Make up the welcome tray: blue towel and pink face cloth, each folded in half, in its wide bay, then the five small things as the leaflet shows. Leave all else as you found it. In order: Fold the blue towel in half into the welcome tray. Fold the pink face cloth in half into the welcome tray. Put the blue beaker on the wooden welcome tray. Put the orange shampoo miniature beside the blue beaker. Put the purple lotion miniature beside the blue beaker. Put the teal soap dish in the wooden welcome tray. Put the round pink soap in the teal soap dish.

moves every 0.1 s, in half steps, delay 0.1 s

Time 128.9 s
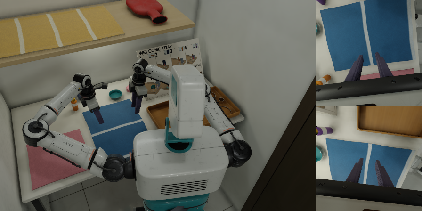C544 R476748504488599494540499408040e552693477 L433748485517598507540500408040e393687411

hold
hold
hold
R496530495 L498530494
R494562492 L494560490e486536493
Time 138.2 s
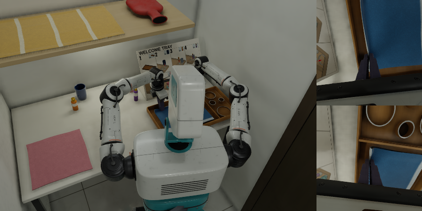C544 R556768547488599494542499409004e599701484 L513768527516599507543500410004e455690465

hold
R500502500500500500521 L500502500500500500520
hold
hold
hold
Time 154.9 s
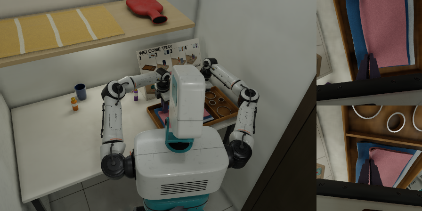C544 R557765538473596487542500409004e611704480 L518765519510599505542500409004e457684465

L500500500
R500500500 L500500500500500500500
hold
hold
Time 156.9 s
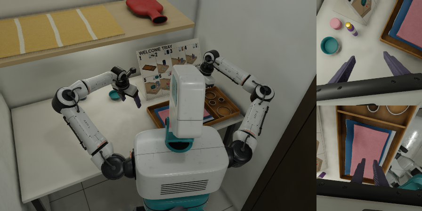C544 R556741516480597489549500413025e622691472 L466749519517593531588500453092e412675437

R498480457500494497500 L400494522510466497500e450536463
R499480456500494497500 L401492529512468495500
R498480457500496497500 L401494538513468497500
R499480459500496497500 L402492542513466500500e481522487
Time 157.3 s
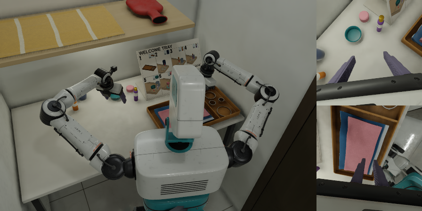C544 R555737507482598489552500415025e625689469 L444747525511590543597499476092e403681429

R499480459500496497500 L401492548511466501500e485526495
R499480459500496497500 L399494552513468500500e493516501
R499480459502496496500 L399494554513468500500e500508506
R499482459 L399492554514466501500
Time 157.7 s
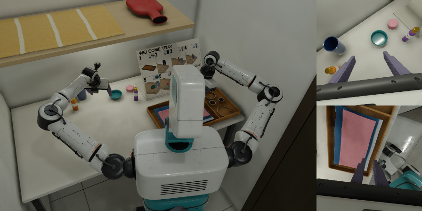C544 R555732498485598490555500416025e627686467 L422746536500585552600499501092e401685429

R497482460502496499500 L401492556513466502500
R497480460500494497500 L401492556513468502500
R498480457500496497500 L401492556514468504500
R497482460500496497500 L405492552512470505500
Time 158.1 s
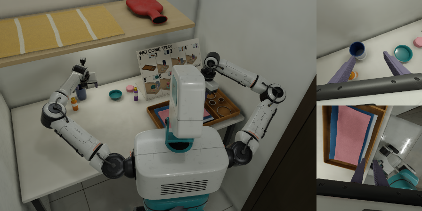C544 R554728487487599491557500418025e628684465 L397744550483580558596499529092e403688435

R500490476 L444494532507482505500
L482496513
R500500500 L500498503501498502500
R498500501500500500500
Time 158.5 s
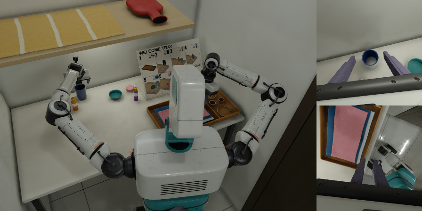C544 R554727485488599491558500419025e629683464 L392743552479578558594500534092e405689438

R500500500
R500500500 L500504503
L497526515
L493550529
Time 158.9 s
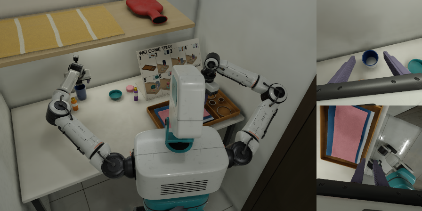C544 R554727485488599491558500419025e628683464 L392747555479578558594500534092e406690439

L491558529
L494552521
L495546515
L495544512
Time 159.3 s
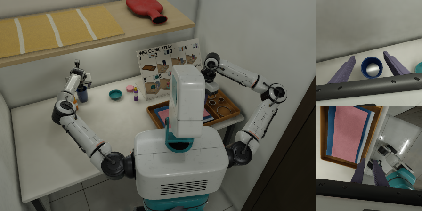C544 R554727486488599491558500419025e628683464 L391757559479579558594500534092e409696445

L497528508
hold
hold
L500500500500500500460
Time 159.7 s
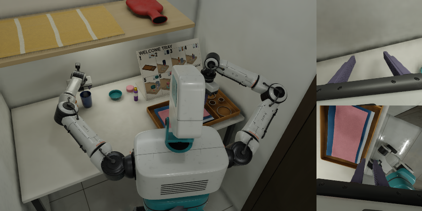C544 R554727486488599491558500419025e628683464 L390761560479578558594500534092e409698446

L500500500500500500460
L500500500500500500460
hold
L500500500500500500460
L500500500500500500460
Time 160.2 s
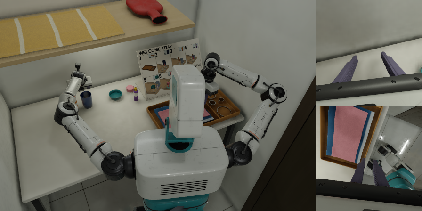C544 R554727486488599491558500419025e628683464 L390761560479578558594500534056e409698446

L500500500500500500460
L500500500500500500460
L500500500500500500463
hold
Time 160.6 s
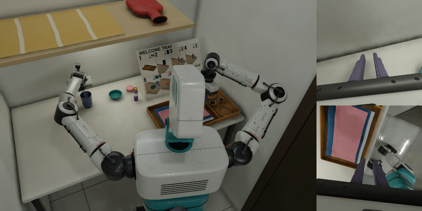C544 R554727486488599491558500419025e628683464 L390761560479578558594500534005e409698446

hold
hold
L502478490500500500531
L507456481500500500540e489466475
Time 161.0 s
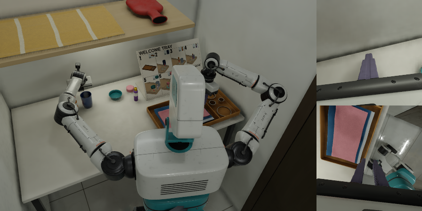C544 R554727486488599491558500419025e628683464 L391759559479578558594500534000e409697445

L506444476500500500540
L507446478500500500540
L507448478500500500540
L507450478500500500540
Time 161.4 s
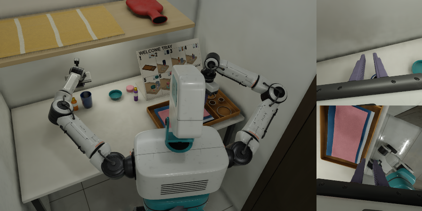C544 R554727486488599491558500419025e628683464 L392747554479578559594500534044e406690440

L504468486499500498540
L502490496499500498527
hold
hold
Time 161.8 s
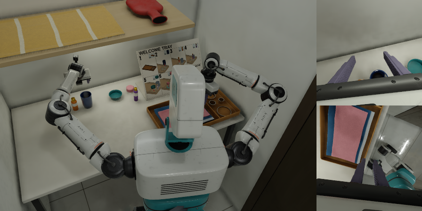C544 R554727486488599491558500419025e628683464 L393743553479578559594500534092e405688438

L511502457496514498500e469508461
L521502417490528498500e446514425
L523498412489532496500
L527500430486534496500
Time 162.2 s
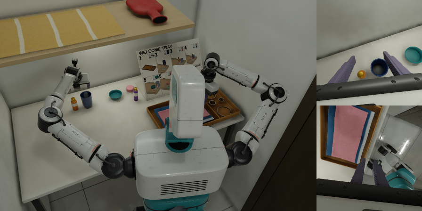C544 R554726485488599491558500419025e628683464 L396743539489581557598500519092e397690426

L528502453485534497500
L526502472486534499500
L525504495484536500500
L523506512484534500500
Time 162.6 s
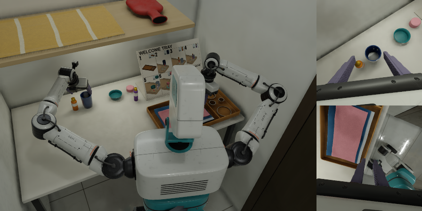C544 R554727485488599491558500419025e628683464 L402744533505588547599500489092e396691425

L518504511490520501500
L505500503497506500500
L500498500
hold
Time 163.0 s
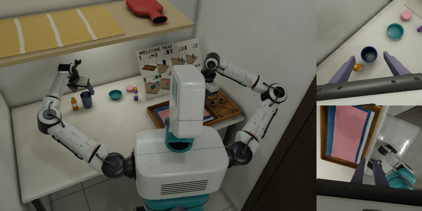C544 R554727485488599491558500419025e628683464 L403744534508589545599500484092e399691429

L500506503
L502528514
L502550527
L505558527
